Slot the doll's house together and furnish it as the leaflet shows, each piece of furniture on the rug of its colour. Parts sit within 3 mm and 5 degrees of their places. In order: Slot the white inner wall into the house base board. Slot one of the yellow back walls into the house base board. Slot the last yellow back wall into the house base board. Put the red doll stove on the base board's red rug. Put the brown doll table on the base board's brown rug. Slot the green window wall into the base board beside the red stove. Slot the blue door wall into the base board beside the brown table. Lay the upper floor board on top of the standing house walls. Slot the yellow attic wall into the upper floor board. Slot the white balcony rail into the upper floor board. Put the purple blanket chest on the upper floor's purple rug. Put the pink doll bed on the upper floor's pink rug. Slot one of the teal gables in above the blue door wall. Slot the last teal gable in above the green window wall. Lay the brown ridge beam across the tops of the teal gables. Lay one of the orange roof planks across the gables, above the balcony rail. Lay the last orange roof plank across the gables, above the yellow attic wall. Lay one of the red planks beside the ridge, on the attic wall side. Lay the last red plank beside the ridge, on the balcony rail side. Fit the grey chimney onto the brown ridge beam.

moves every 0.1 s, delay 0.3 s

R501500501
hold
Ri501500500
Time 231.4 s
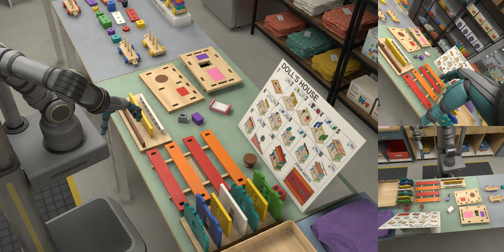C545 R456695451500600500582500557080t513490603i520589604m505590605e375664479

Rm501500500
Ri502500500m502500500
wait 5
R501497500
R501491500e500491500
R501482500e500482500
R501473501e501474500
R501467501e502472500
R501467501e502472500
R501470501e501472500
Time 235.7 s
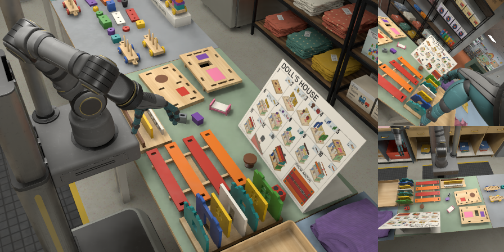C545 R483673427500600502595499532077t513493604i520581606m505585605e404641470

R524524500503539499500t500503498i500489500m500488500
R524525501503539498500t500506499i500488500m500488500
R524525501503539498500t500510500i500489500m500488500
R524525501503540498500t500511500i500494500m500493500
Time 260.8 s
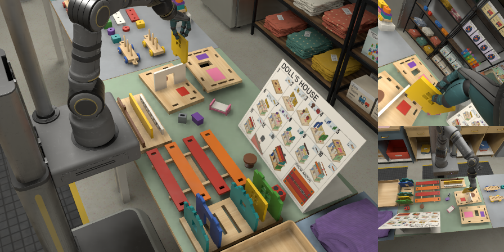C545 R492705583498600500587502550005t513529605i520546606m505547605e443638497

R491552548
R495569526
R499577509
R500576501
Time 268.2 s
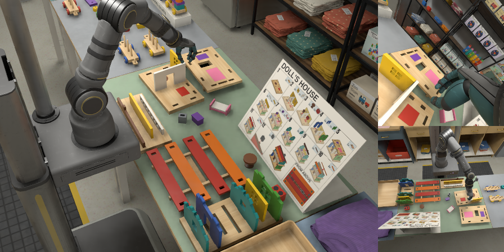C545 R501736574501600502588498547017t513524604i520554605m505554606e450641501

R528501424499501500500
R526501431
R524501436499501500500
R524501437
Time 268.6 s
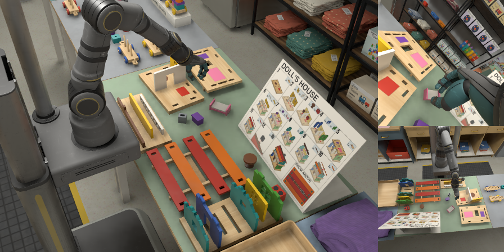C545 R509736551501600502588499547017t513524604i520554605m505554606e445638494

R524500435e508506455
R526499430500501500500e507510446
R528499425e506516437
R530499420
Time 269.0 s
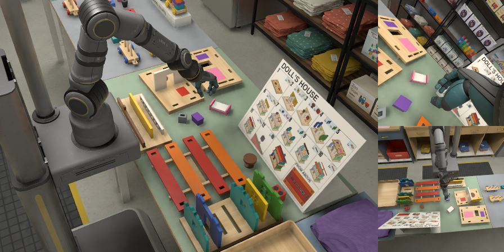C545 R518737527500600501589499546017t513524604i520554605m505554606e446638481

R531499417
R531500416499501500500
R531501416
R530502416
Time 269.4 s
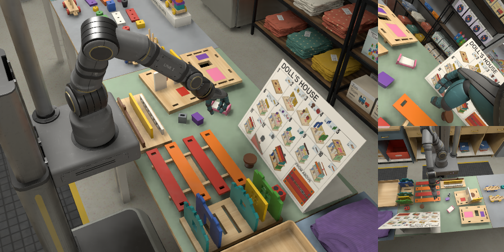C545 R525737507500600501589500546017t513524604i520554605m505554606e448642466

R530502416
R530502417
R530502417499501500500e504545467
R529504420
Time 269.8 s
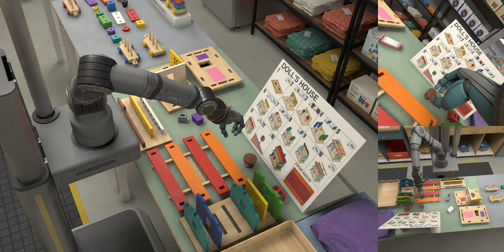C545 R537737477500600501589500545017t513524604i520554605m505554606e447657442

R527506424
R521512439
R515516457
R509515475
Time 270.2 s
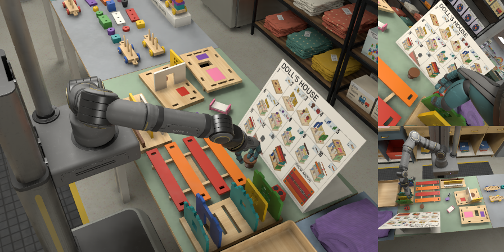C545 R545737454500600501589500545017t513524604i520554605m505554606e449668434

R505509488
hold
hold
hold
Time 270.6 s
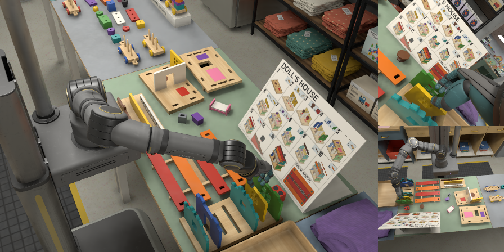C545 R551742436500600501589500545017t513524604i520554605m505554606e454679430

hold
hold
hold
R500500502
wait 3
